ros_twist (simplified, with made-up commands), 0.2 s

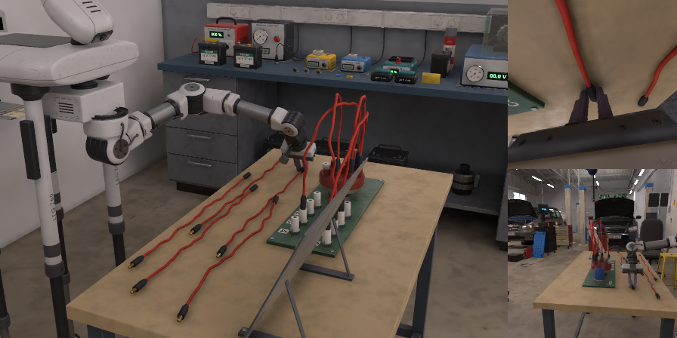R 697 471 836, -1 51 -86, -100 0 1, 16. Base. Camera 1331 -1377 1566, -38 86 -35, 91 41 0

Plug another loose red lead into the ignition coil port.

twist: {linear: {x: 0.000, y: 0.000, z: 0.000}, angular: {x: 0.00, y: 0.00, z: 0.00}}
gripper: {position: 0.000}
cmd_vel: {linear: {x: 0.000, y: 0.000}, angular: {z: 0.00}}
